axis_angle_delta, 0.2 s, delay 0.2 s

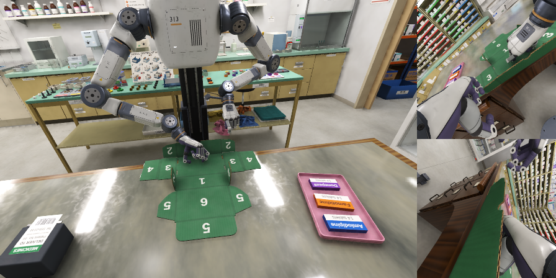R 350 -20 3, 53 -1 -85, 9 100 5, 30, tips 14 16 107, 16 78 108, 7 44 74, -10 40 66, -21 39 59. L 204 158 72, 10 0 -99, -99 0 -10, 31, tips 16 -15 107, 16 -79 108, 6 -43 74, -9 -41 66, -21 -39 60. Base. Camera 1041 -15 569, -84 7 -53, 12 99 -5

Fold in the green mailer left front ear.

right position: 0.0 0.0 -1.5; rotation: -0.08 0.18 -0.98 0.8; gripper: 3.1; thumb: 0.3 0.0 0.1; index: 0.0 0.0 0.0; middle: 0.0 0.0 -0.1; ring: 0.0 0.0 0.0; little: 0.1 0.0 0.0
left position: 1.6 0.4 -3.0; rotation: -0.02 -0.98 -0.17 5.7; thumb: -0.1 -0.1 0.0; index: 0.0 0.1 0.0; middle: 0.0 0.0 -0.1; ring: 0.0 0.0 0.0; little: 0.0 0.0 0.0
base: 0.0 0.0 0.0
